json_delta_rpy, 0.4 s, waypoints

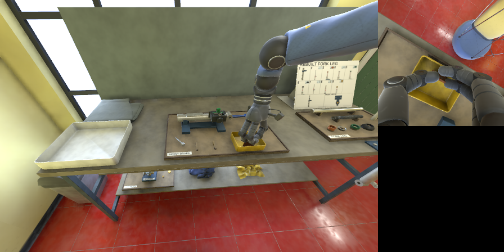R 560 -272 58, -24 -3 -97, -54 83 11, 3, tips 0 -15 159, 15 4 157, -15 17 160. Base. Camera 140 -2 484, 77 3 -64, 4 -100 0

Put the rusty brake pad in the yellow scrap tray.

{"arm": {"position": {"x": -0.2, "y": 0.0, "z": -0.5}, "rotation": {"roll": 0.1, "pitch": 0.0, "yaw": 0.1}, "grip": 0.05, "thumb": {"thumb_x": 0.0, "thumb_y": -2.7, "thumb_z": 0.0}, "index": {"index_x": 0.0, "index_y": 2.5, "index_z": 0.0}, "middle": {"middle_x": 0.0, "middle_y": 2.4, "middle_z": 0.2}}, "base": {"forward": 0.0, "left": -0.1, "turn_left": 0.0}}
